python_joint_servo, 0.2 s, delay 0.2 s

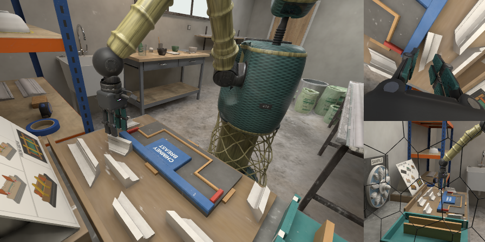R joints 151 13 -38 109 11 -41 -121, 573 -616 105, 0 -1 -100, 96 -29 1, 36. Torso joints 538. Camera 1048 -313 447, -86 -11 -49, -18 98 8
arm.servo_j([2.644, 0.234, -0.659, 1.895, 0.195, -0.717, -2.110])
arm.gripper.move(0.036)
torso.move(0.538)

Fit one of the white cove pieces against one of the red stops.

arm.servo_j([2.615, 0.259, -0.624, 1.915, 0.192, -0.654, -2.146])
